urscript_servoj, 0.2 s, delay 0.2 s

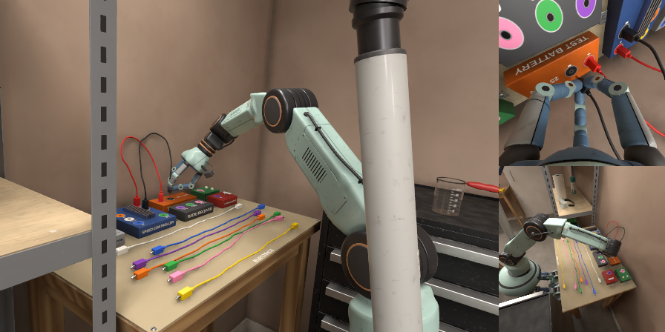R joints 27 34 64 47 65 -90, 648 -152 73, 44 45 -78, 54 56 63, 6, tips 0 -8 143, 12 4 146, -13 3 145. Torso joints 127. Base. Camera -112 595 356, 53 -83 -19, -83 -55 8
servoj([0.4655, 0.5982, 1.1220, 0.8275, 1.1334, -1.5759])
rq_move(244)
set_thumb([0.000, -0.008, 0.143])
set_index([0.012, 0.004, 0.146])
set_middle([-0.013, 0.003, 0.145])
set_torso([0.127])
set_base([0.000, 0.000, 0.0000])

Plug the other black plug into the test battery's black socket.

servoj([0.4643, 0.5781, 1.1674, 0.8203, 1.0931, -1.6056])
rq_move(255)
set_thumb([0.000, 0.000, 0.139])
set_index([-0.007, -0.003, 0.135])
set_middle([0.006, -0.004, 0.134])
set_base([0.000, 0.000, -0.0001])
